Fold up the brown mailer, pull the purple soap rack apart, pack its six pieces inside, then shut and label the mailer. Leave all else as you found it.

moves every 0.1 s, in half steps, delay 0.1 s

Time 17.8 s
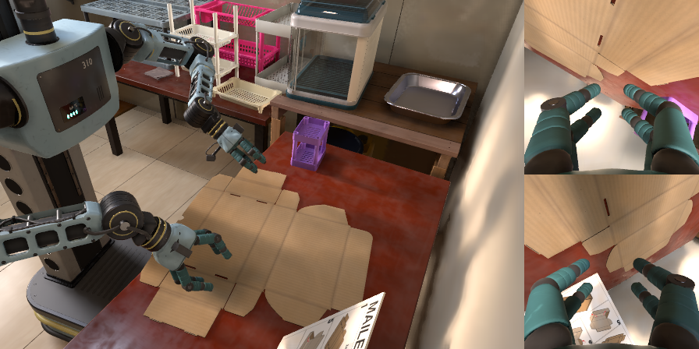C538 R478656373565575513548447570054t518465631i519535631m481535631r481465631e371607339 L499663473577557472498546589028t518522631i519478631m481478631r481522631e447618563

L429490480458476497500e486540489
L431494479456478498500e482546484
L431500473456478496500e486552477
L427506471456480496500e480558472
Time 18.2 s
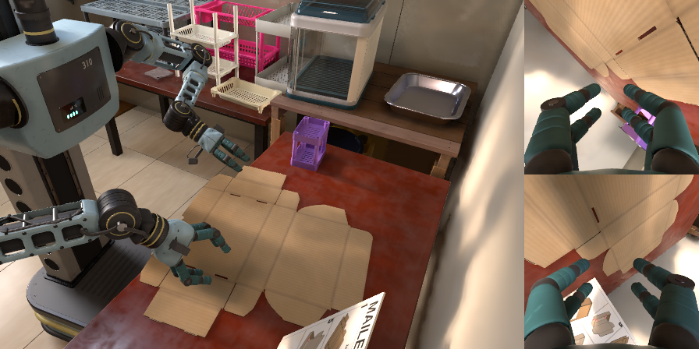C538 R477654375564575518549442565054t518465631i519535631m481535631r481465631e370607339 L487661469582549470487566574028t518522631i519478631m481478631r481522631e445623561

L412514471455480494500
L397520473453482493500
R499498501 L387530471453484490500
L387538466453486490500
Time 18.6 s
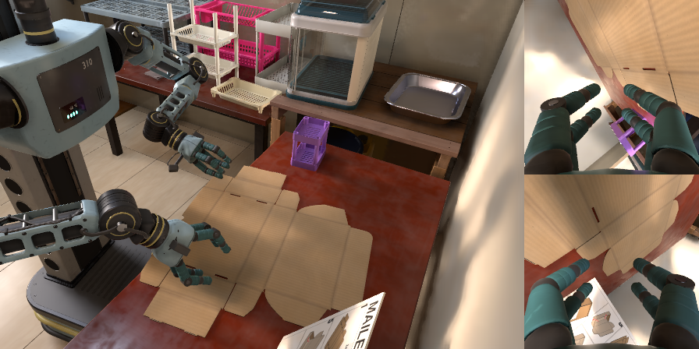C538 R477654375564575518549442565054t518465631i519535631m481535631r481465631e370607339 L471663464587537468481585549028t518523631i519478631m481478631r481522631e438638555

L388544461453488490500e442574445
L390546460453490490500e441568440
L390546460453492490500e439562439
L397542461455492491500e438554440
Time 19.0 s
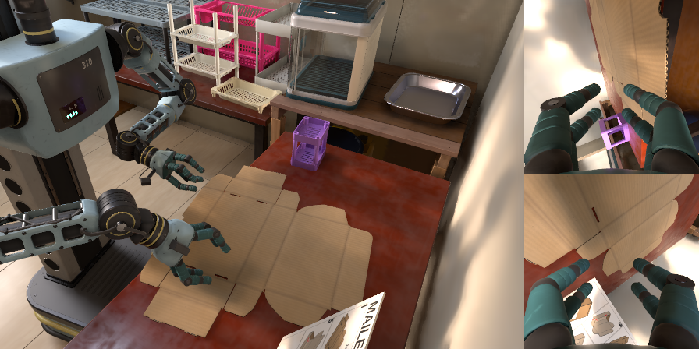C538 R477654375564575518549442565054t518465631i519535631m481535631r481465631e370606339 L455669459591525467483595526028t518523631i519478631m481478631r481522631e431647548

L425528473467496496500
L460514486
L486506497494500500500
L499502501
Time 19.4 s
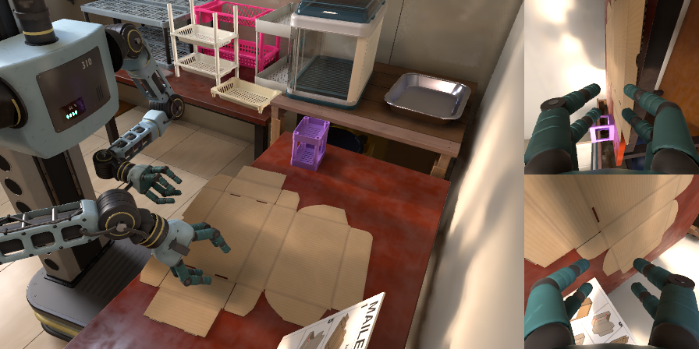C538 R477654375564575518549442565054t518465631i519535631m481535631r481465631e371606339 L441675453593514466487599505028t518523631i519478631m481478631r481522631e422654540

hold
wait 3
L501500501
hold
hold
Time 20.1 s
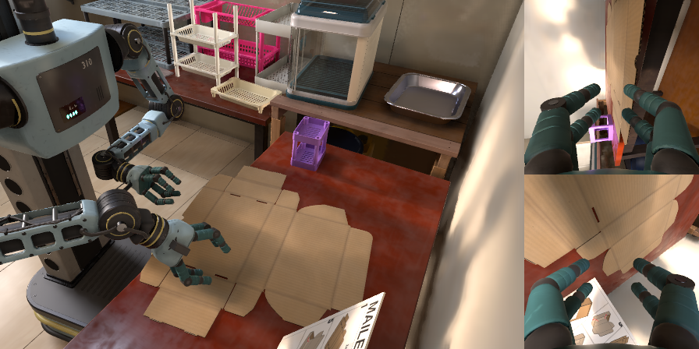C538 R477654375564575518549442565054t518465631i519535631m481535631r481465631e371607339 L441675453593514466487599505028t518523631i519478631m481478631r481522631e422654540

L500500503
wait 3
R533502485507504496500 L516536496
R565504469511506492500e540510509 L530566490
R593506458517508489500 L542572486
